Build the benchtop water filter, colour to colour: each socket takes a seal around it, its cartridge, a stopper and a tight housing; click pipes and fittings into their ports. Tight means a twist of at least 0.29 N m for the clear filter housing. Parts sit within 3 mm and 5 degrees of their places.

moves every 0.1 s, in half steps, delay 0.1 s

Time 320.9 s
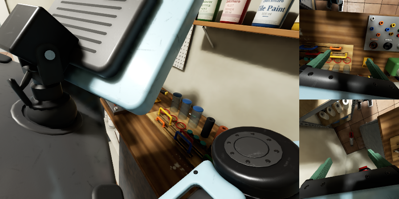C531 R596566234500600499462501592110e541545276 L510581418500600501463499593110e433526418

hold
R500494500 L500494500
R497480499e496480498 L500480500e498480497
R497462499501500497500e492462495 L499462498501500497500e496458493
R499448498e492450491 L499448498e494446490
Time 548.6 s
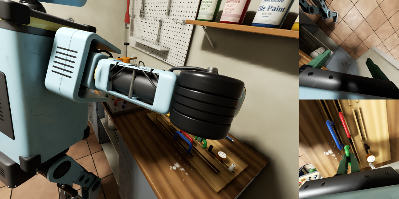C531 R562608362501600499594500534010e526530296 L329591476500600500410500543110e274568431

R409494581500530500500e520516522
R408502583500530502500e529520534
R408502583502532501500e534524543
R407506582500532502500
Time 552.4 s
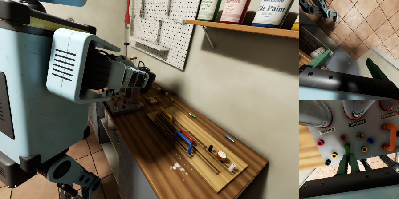C531 R444623466500600500554499416010e502572416 L329591476500600500410500543110e274568431

R500512500
R500512500
R500512500
R500516500
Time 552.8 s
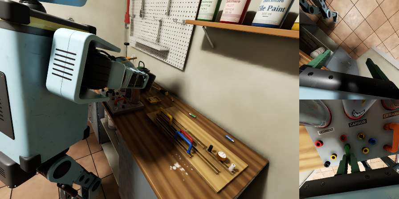C531 R444625466500600500554500416010e502573416 L329591476500600500410500543110e274568431

R500520500
R500526500
R500530500
R500534500
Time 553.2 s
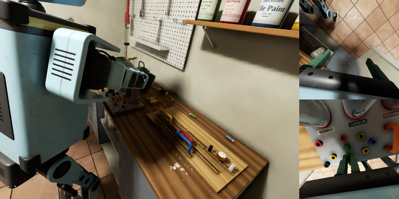C531 R444625466500600500554500416010e502573416 L329591476500600500410500543110e274568431

R500502502
hold
L500498502
hold
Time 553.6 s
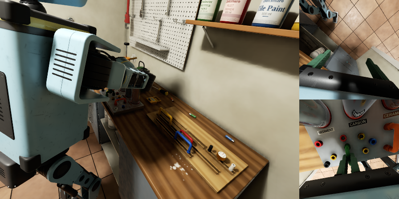C531 R444625466500600499554499416010e502573416 L329591476500600500410500543110e274568431

hold
hold
R500498500
R500496500
hold
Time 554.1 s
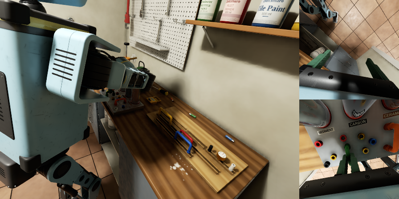C531 R444625466500600500554499416010e502573416 L329591476500600500410500543110e274568431

L500500500
hold
hold
R500500500
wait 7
R500500500500500500521
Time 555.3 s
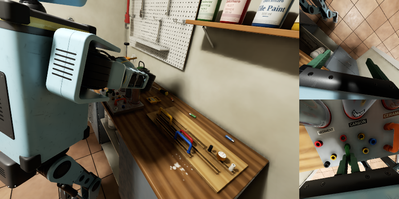C531 R444625466500600500554499416010e502573416 L329591476500600500410500543110e274568431

hold
hold
hold
R500496500
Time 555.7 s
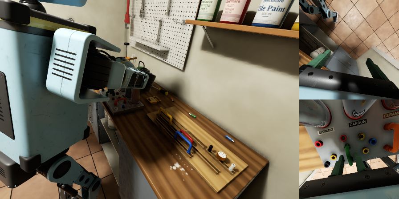C531 R444625466500600500554499416031e502573416 L329591476500600500410500543110e274568431

R500480500
R501462498
R505452495500502500500
R512450491500504500500
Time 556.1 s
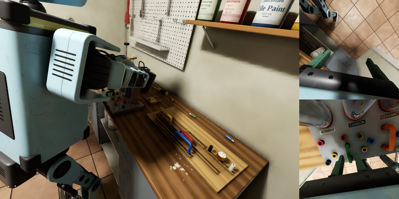C531 R444618466500600500554500416031e503570416 L329591476500600500410500543110e274568431

R526456479498510499500e527472493
R543464468495516497500e545462482
R564464453495524497500e566454467
R583462437493532498500e580452449
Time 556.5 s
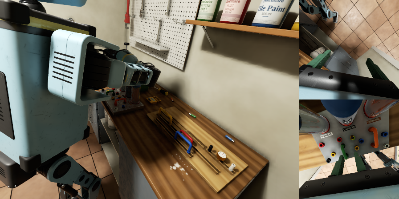C531 R451610461502600498546497411031e513562412 L329591476501600500410500543110e274568431

R591460427491536498500e582460434
R593458427491536498500e580452426
R595464426491536498500e576456417
R597472426491536498500e567474406
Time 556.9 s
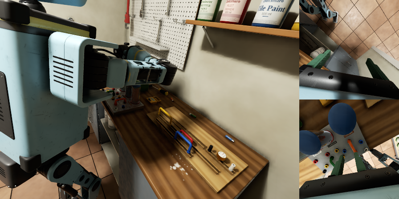C531 R474600443502600491517491402031e531552396 L329591476501600500410500543110e274568431

R598488423492538500500e558488396
R600504423490538501500
R598514423490538501500
R596518424490538501500
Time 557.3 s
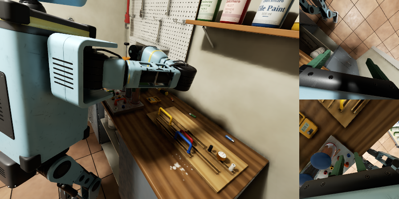C531 R494599428499599486492486401031e542551371 L329591476501600500410500543110e274568431

R596520424492538500500
R597520426492538502500
R595520426492536502500
R597520426490536502500
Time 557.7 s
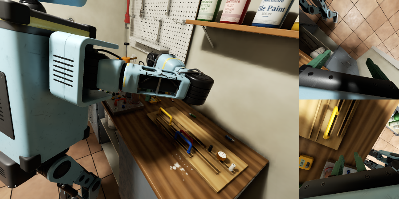C531 R518604409491598480461479411031e546549346 L329591476501600500410500543110e274568431

R595520426493538504500
R595520426493538504500
R595518426493536504500
R595518428495536505500
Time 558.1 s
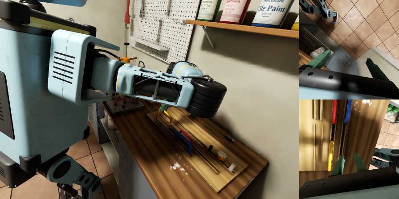C531 R536608395483596478440473425031e543546328 L329591476501600500410500543110e274568431

R595518428495538505500
R588518432495536505500
R569518447495526503500
R548520463497518503500
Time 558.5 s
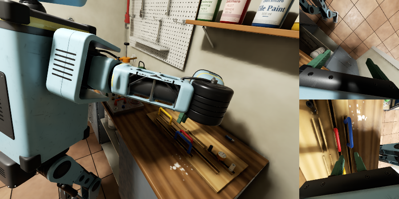C531 R556612379473594481423467445031e541544320 L329591476501600500410500543110e274568431

R526524481498510500500
R509526494
hold
R499504502
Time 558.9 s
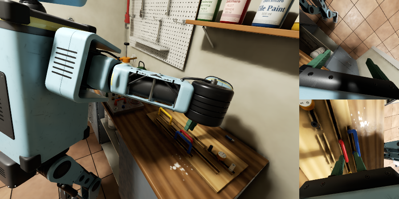C531 R561617376471594482420466450031e541544321 L329591476500600500410500543110e274568431

hold
hold
R500520500
R502540500
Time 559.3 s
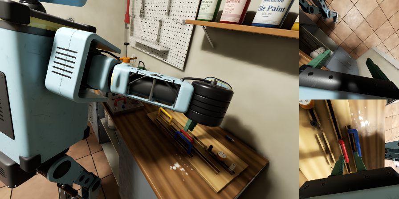C531 R561618376471594482420466450031e541545321 L329591476500600500410500543110e274568431

R502546500
R500542500
R500526500
R500508500500502500469
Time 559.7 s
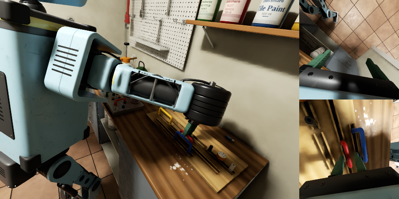C531 R561627376471594481421465450031e542547323 L329591476500600500410500543110e274568431

hold
hold
hold
R500496500
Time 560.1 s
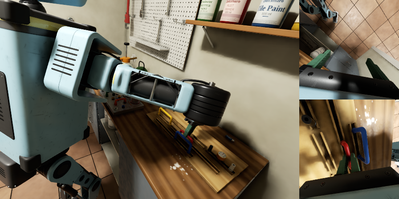C531 R561628376471594482420466451010e542547323 L329591476500600500410500543110e274568431

R500482500
R500464500
R500436500
R498416500500498500500
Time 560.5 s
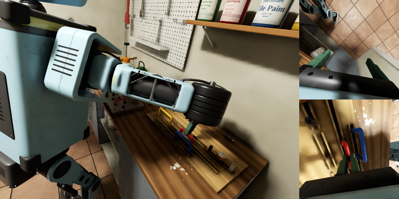C531 R561622376471594482420466451010e541545321 L329591476500600500410500543110e274568431

R494424500500496500500
R482444503500490502500
R453460508500474502500
R422472516500456500500
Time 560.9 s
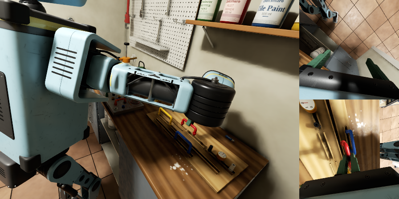C531 R558607376472594481424466445010e540542318 L329591476500600500410500543110e274568431

R400488521498444500500
R391502526498438500500
R389510533500436500500
R390510538500436500500
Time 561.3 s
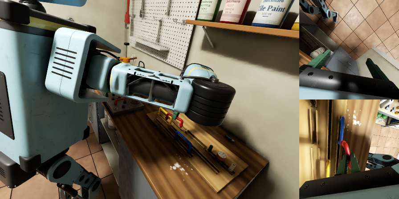C531 R536605381484594470454466418010e541544322 L329591476500600500410500543110e274568431

R390508545499436502500e521526583
R393508550499438502500
R396506555500440500500
R395508558500440500500
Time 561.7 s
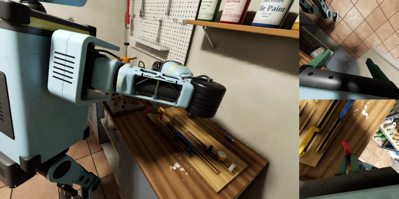C531 R512606392500594465498465406010e545551344 L329591476500600500410500543110e274568431

R397506566500438502500e489520649
R400504571500438502500e477486659
R406500576500438502500e461458661
R409500579500436502500e443450655
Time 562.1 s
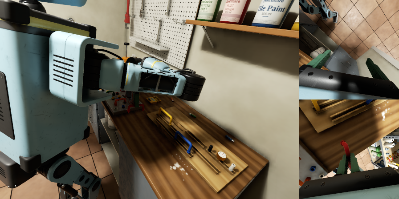C531 R489607406516594469542465416010e540550380 L329591476500600500410500543110e274568431

R413498586500434502500e427448643
R419498593500432500500e416466625
R427500601502430500500e416486600
R435500608502430501500e419494580
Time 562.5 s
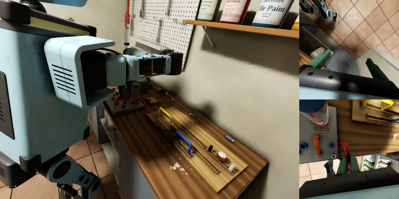C531 R471607426529594480578465448010e522542408 L329591476500600500410500543110e274568431

R444500613500430502500e428494564
R450500618500428502500e431492553
R457498622502428501500
R464498625502430501500
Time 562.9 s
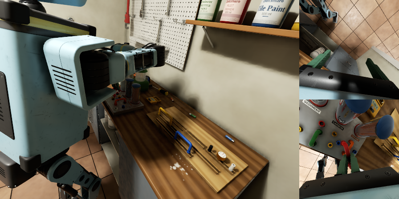C531 R458607451534594498594465496010e506540420 L329591476500600500410500543110e274568431

R469500621502434501500
R473500612502440501500
R481502587502452501500
R487508563502466501500
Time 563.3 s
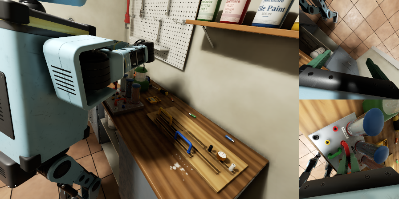C531 R451607476531594514585466540010e496540425 L329591476500600500410500543110e274568431

R493524539500480500500
R497538519500490500500
R500542508
R500536502
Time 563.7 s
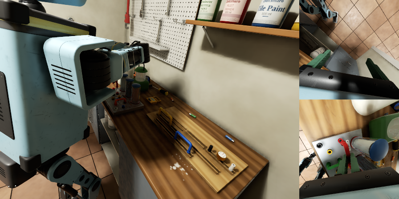C531 R450613484529594518579466551010e493544427 L329591476500600500410500543110e274568431

R500522500
hold
hold
hold
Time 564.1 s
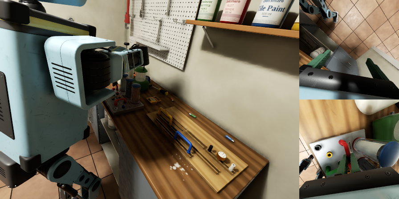C531 R450617484529594519579466551010e493546427 L329591476500600500410500543110e274568431

R502502500
R502506500500498500500
R502510500
R501512498500498500500
R501512498
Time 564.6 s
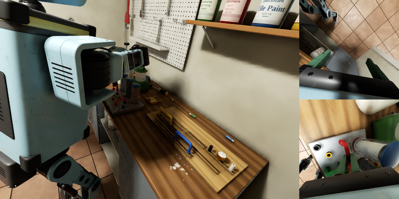C531 R450619484529594519578466552010e493547427 L329591476500600500410500543110e274568431

R500510500
R500510500
R500512500
R500512500
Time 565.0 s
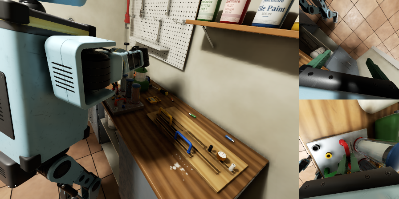C531 R450621484529594519578466552010e493548427 L329591476500600500410500543110e274568431

R500512500
R500510500
R500512500
R502516500
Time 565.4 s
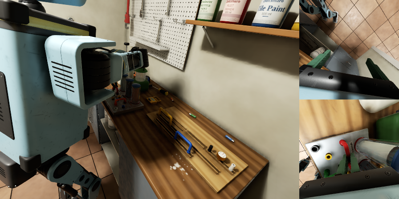C531 R450623484529594519578465552010e492549427 L329591476500600500410500543110e274568431

R502520500
R502526500
R502530500
R502534500
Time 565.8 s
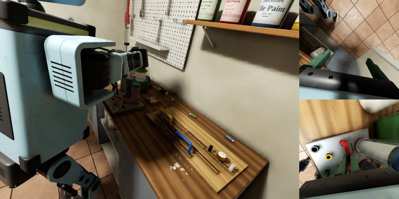C531 R450623484530593520578464552010e492549427 L328591476500600500410500543110e274568431

R501502504500500500500 L501502504
R502502501499500502500
hold
hold
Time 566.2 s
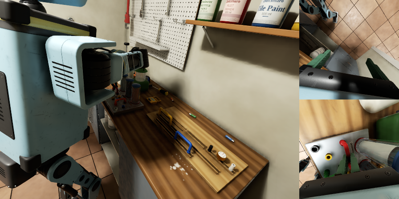C531 R450623484529594520578465552010e493549427 L328592476500600500410500543110e274568431

hold
hold
R502498500498500500500
R502496500
hold
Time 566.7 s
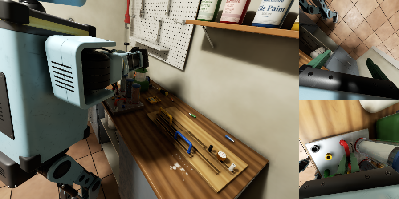C531 R450623484529594519578465552010e493549427 L329592476500600500410500543110e274568431

hold
R500500500500500500500
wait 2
L500500500
R500500500500500500521
hold
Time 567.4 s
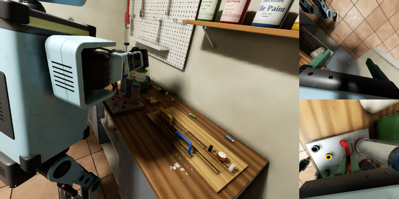C531 R450623484529594519578465552012e492549427 L329591476500600500410500543110e274568431

hold
hold
R500494500
R502476500
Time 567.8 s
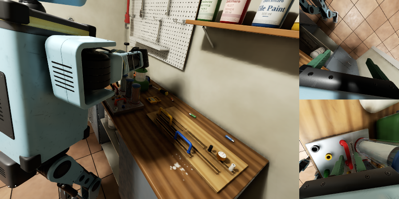C531 R450623484529594519578465552031e493549427 L329591476500600500410500543110e274568431

R504456499
R505438497
R510430491499500502500
R522430482
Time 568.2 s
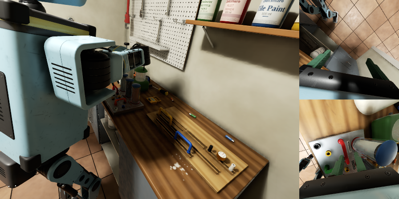C531 R451612483528594519578466552031e496542425 L329591476500600500410500543110e274568431

R538432470497502503500
R558432454495502505500
R575440439496500507500
R587464430494500508500
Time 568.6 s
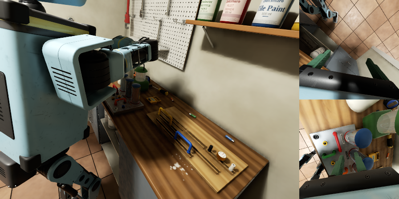C531 R461597475525595517580470552031e511534416 L328592476501600500410500543110e274568431

R595484426492502510500
R596496424492502510500
R596500422494500508500e580500401
R596502422494500508500e572502395
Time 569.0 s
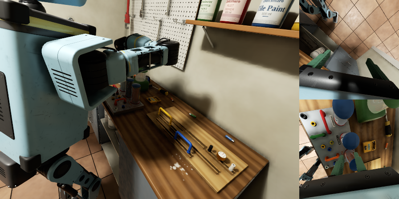C531 R482593459518598513582478553031e531533396 L329592476501600500410500543110e274568431

R594506424492502510500e561510391
R595520426492502510500e552516390
R595530426494500508500
R591540427494500508500
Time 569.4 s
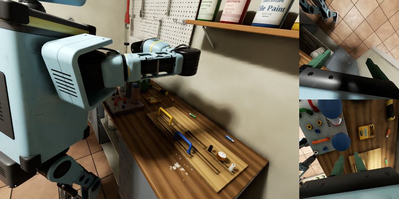C531 R503596442511599508583486553031e543537371 L329592476501600500410500543110e274568431

R589542430494502508500
R589546428494502508500
R587546430494500508500
R584544433494500508500
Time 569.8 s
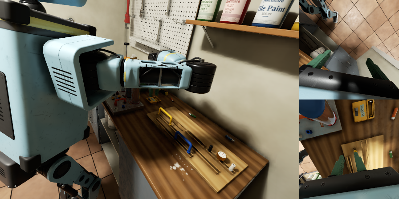C531 R523605426505600503584494553031e546542349 L329591476501600500410500543110e274568431

R572538442496502507500
R552526460497502505500
R529514476
R512506491498500500500
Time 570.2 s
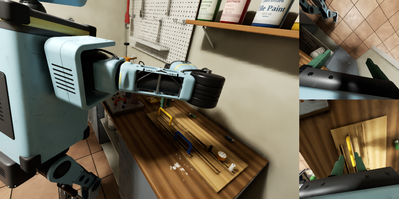C531 R537612415500600500585500553031e545544338 L329591476500600500410500543110e274568431

hold
hold
hold
R500518500
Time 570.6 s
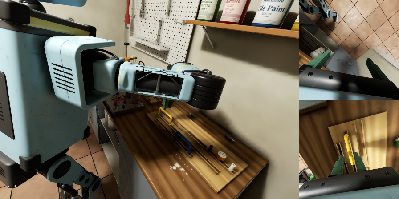C531 R538613414499600500585501553031e545544338 L329591476500600500410500543110e274568431

R502536501500500498500
R502544501e501502512
R500540502
R500524500
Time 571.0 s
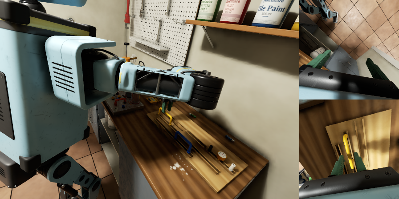C531 R538620415500600499585500553031e545545341 L329591476500600500410500543110e274568431

R500510498500500500469
hold
hold
hold
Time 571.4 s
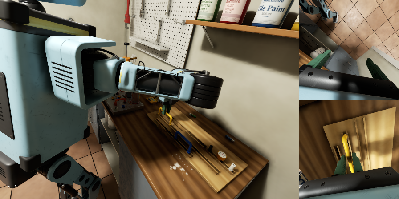C531 R538623414500600500585500553011e545545341 L329591476500600500410500543110e274568431

R500496500
R500482500
R498466500
R489454505
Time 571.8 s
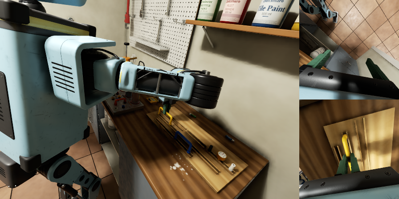C531 R538619415500600500585500553010e545545340 L329591476500600500410500543110e274568431

R477444514
R453436526
R433428538500498500500
R421422545
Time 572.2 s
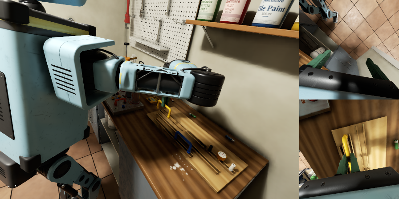C531 R530607419501600500585500553010e546542345 L329591476500600500410500543110e274568431

R417418546e499468568
R417418546e495462576
R415420547e489460579
R408436550e482464589
